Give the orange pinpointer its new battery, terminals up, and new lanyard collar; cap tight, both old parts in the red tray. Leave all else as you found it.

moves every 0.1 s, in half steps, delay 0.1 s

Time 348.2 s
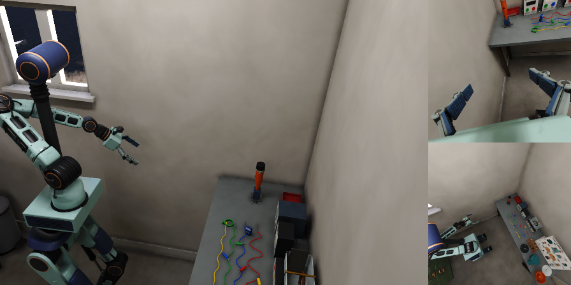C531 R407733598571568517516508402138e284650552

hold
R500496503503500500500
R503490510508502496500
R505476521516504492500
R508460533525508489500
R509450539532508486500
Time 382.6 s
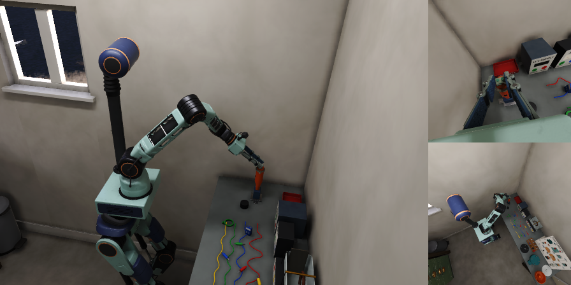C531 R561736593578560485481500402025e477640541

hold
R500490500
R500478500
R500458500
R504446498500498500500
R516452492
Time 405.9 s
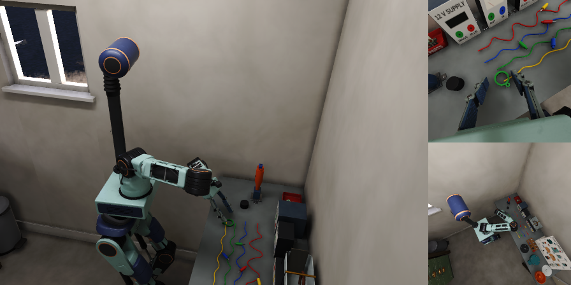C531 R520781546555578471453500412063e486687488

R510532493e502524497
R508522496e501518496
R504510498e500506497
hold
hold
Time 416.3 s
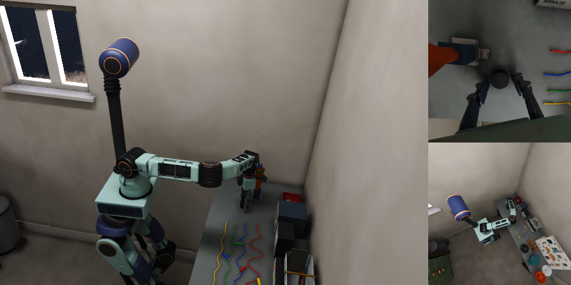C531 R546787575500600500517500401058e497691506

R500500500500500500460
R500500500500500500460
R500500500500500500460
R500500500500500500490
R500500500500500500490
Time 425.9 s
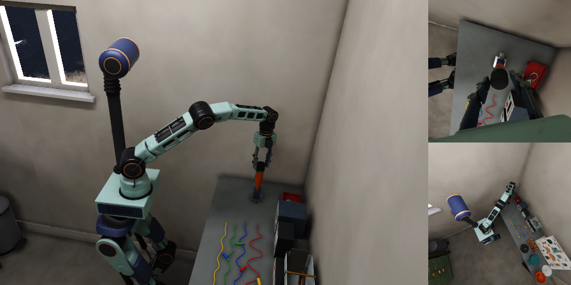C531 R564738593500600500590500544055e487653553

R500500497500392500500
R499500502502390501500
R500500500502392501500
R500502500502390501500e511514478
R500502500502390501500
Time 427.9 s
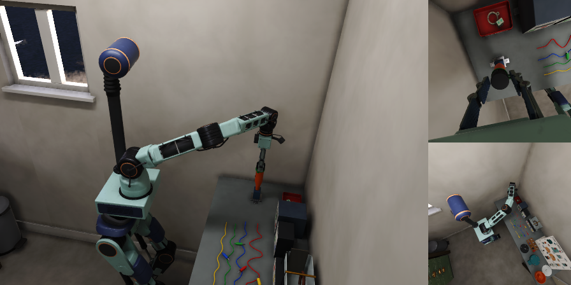C531 R564738593500600500492500400055e496666536

R500500500500410500500
R500500500500426500500e510524490
R500502503500454500500e513530489
R501502498
hold
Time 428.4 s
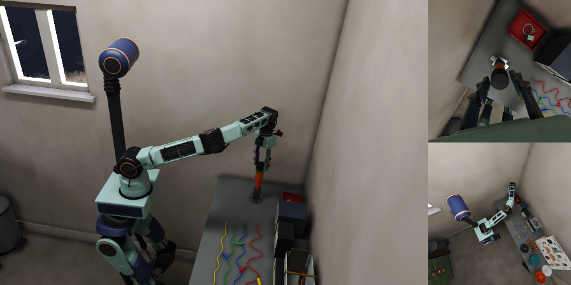C531 R564738593500600500563500422055e499671534

hold
R500500500500500500460
R500500500500500500460
R500500500500500500460
R500500500500500500460
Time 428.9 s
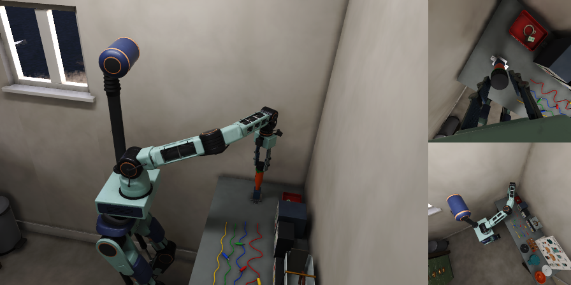C531 R564738593500600500564500423047e499671534

R500500500500500500490
R500500500500500500490
R500500500500502500490
R500500500500528500500
R500500500500560500500
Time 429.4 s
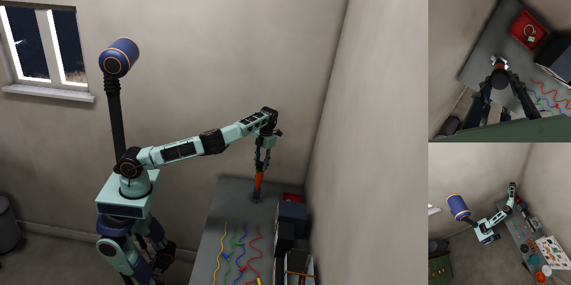C531 R564738593500600500563500422041e499671534

R500500500500586500500e498494503
R500500500498602499500
R500500500498608499500
R500500500498608499500
R500500500497610500500e496490509
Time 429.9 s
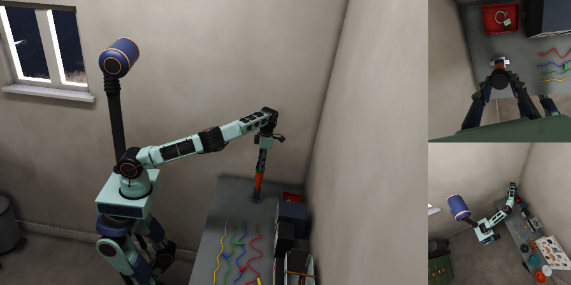C531 R564738593500600501488501401041e497668535

R502500501497610500500
R502500501497608500500
R502500501497610500500
R502500501497608500500
R502500501497608500500e497492515
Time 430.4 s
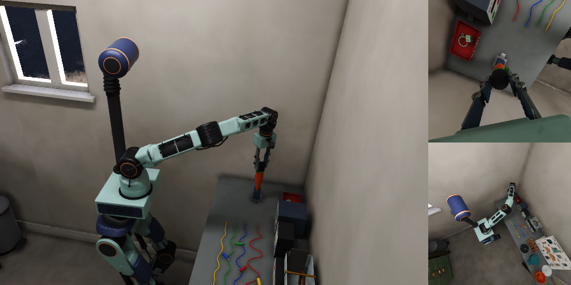C531 R564738593501600501408501461041e495664537

R502500501499610502500
R502500501499610502500
R502500501499610502500
R502500501499610502500
R502500501500608500500e495490514
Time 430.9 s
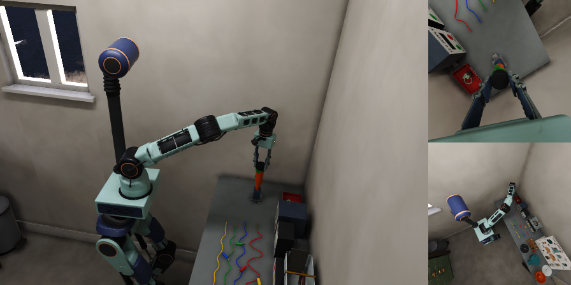C531 R564738593500600500420500560041e493660540

R502500501500610500500
R502500501498610499500
R502500501498610499500
R502500501498608499500e494490515
R502500501497610500500
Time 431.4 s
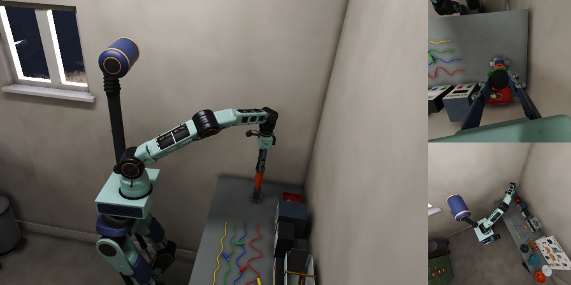C531 R564738593500600501511499599041e491656545

R502500501497610500500
R502500501497608500500
R502500501497608500500e495496521
R502500501497610500500
R502500501496610502500
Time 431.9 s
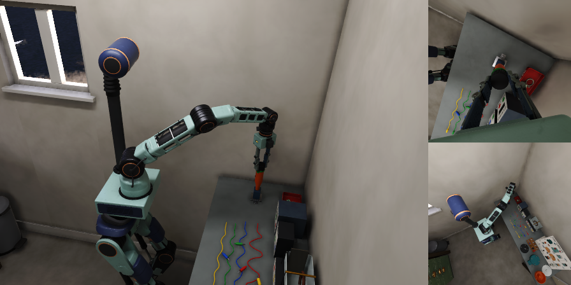C531 R564738593500600501591499541041e489653549

R502500501496610502500
R502500501499610502500e496498519
R502500501499608502500
R502500501499586502500
R500500500500556500500
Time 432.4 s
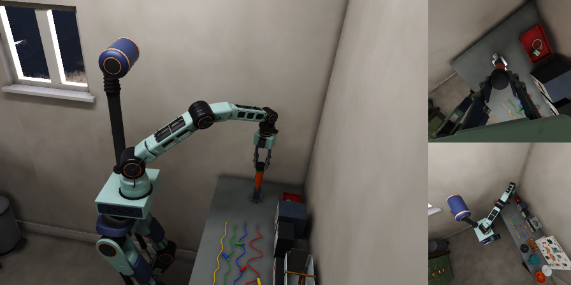C531 R564739593500600500582500442041e487652554

R500500500500542500500
R500502500500542500500e493496520
R500500500500530500500e489494529
R499500502500514500500
hold
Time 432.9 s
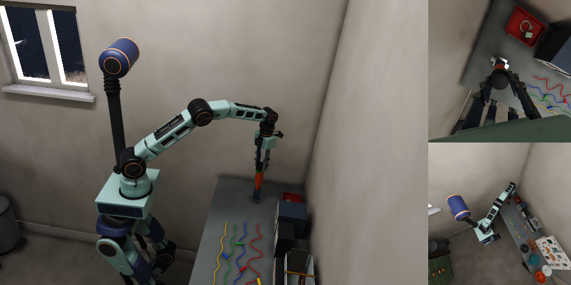C531 R564739593500600501552501415041e485651559

hold
R500500500500502500515
hold
hold
R500500500
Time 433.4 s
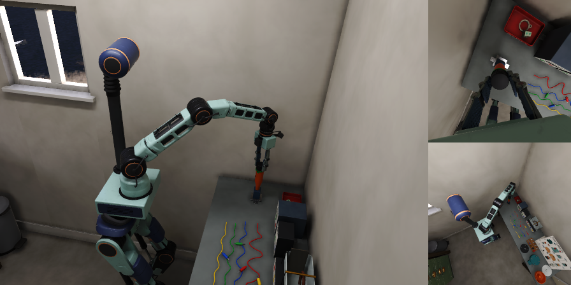C531 R564739593500600500551500414049e484651560

R500500500500494500500
R500500500500468500500
R500500500500442500500
R500500500500432500500
R501500498500438500500
